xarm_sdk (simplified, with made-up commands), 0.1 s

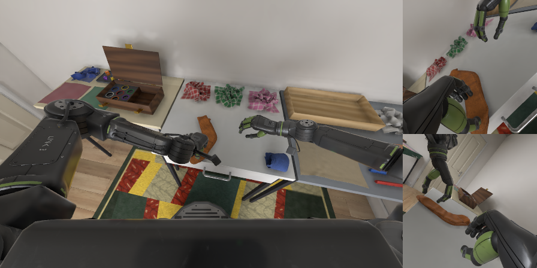R 453 -203 851, 22 45 -87, 39 77 50, 24, tips 15 27 124, 21 66 125, 4 66 125, -13 67 122, -27 68 110. L 375 -1 826, 3 -2 -100, -92 38 -4, 46, tips 15 -17 124, 21 -77 125, 4 -77 125, -13 -78 122, -28 -80 109. Base. Head 0 55. Camera 95 -2 1361, 57 0 -82, 0 -100 0
right.set_servo_cartesian([452.6, -203.1, 851.3, 150.2, -0.3, 153.3])
right.set_gripper_position(216)
right.move_thumb(14.9, 26.7, 124.0)
right.move_index(20.7, 65.8, 125.3)
right.move_middle(4.5, 66.4, 125.3)
right.move_ring(-12.7, 67.3, 121.8)
right.move_little(-27.3, 68.4, 109.6)
left.set_servo_cartesian([374.6, -1.1, 826.2, -177.9, -0.2, -112.5])
left.set_gripper_position(405)
left.move_thumb(15.0, -16.6, 124.0)
left.move_index(20.9, -77.3, 125.0)
left.move_middle(3.8, -77.2, 124.8)
left.move_ring(-12.7, -78.3, 121.9)
left.move_little(-27.5, -80.3, 109.1)
base.move(0.0, 0.0, 0.0)
head.move(-0.1, 55.0)

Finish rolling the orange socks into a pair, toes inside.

right.set_servo_cartesian([452.5, -202.8, 851.5, 150.2, -0.3, 153.3])
right.move_thumb(14.9, 26.9, 123.9)
right.move_index(21.3, 65.4, 125.2)
right.move_ring(-12.5, 67.1, 121.9)
right.move_little(-27.3, 68.6, 109.6)
left.set_servo_cartesian([361.0, 7.8, 822.0, -176.0, 0.2, -114.5])
left.set_gripper_position(463)
left.move_thumb(15.0, -13.2, 124.0)
left.move_index(20.9, -80.7, 124.9)
left.move_middle(3.8, -80.6, 124.8)
left.move_ring(-12.6, -81.5, 121.9)
left.move_little(-27.5, -83.4, 109.0)
base.move(-0.1, 0.0, 0.0)
head.move(-0.3, 55.1)
